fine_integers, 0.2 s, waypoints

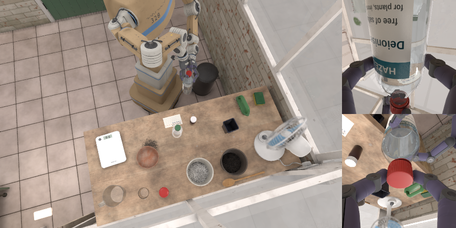R 407 -193 1168, 34 0 -94, 1 100 0, 27, tips 0 -20 145, 0 23 146. L 406 -186 1075, 35 -94 0, 94 35 0, 61, tips 0 40 146, 0 -37 146. Camera 608 -794 2291, -14 27 -95, 87 50 1
40718,-19331,116808,78,27908,10,2650,0,-2045,14489,0,2265,14607,40644,-18596,107527,9479,13593,-9437,6061,0,3984,14585,0,-3737,14582

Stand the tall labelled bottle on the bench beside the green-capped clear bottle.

40671,-19340,116855,51,27908,-3,1150,0,1135,12798,0,-2520,11615,40672,-18567,107611,9474,13594,-9461,4255,0,3634,14534,0,-3243,14536
